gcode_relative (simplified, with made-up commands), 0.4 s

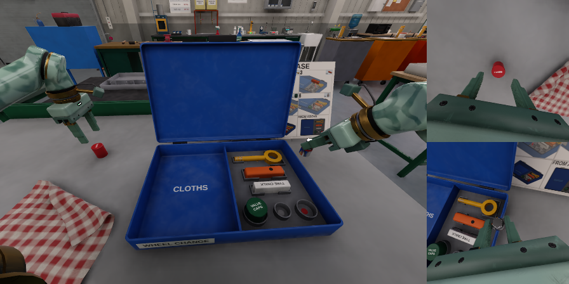R 643 -70 127, 34 51 -79, 84 -54 1, 28. L 424 597 101, 1 0 -100, -87 -49 0, 61. Base. Head 25 39. Camera 220 37 401, 71 33 -62, 43 -90 0

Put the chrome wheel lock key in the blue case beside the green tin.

T1 G91 G1 X-78.8 Y13.9 Z-0.3 A0.1 B-0.1 C15.0 S21.2
